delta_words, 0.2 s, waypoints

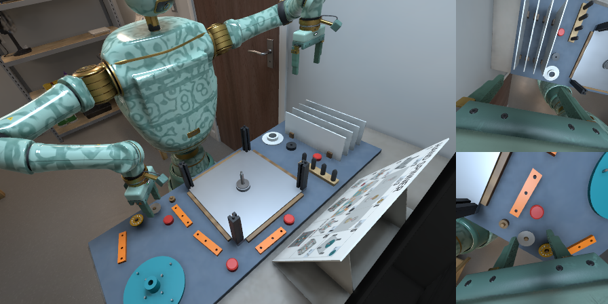R -316 573 450, 1 100 -1, -7 -1 -100, 58. L 238 343 837, 0 100 0, -78 0 -62, 110. Base. Camera 1452, -9 65 76, 99 13 0

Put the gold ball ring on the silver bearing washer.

R left 51 down 4 near 15 cw 2 L right 0 tipaway 0
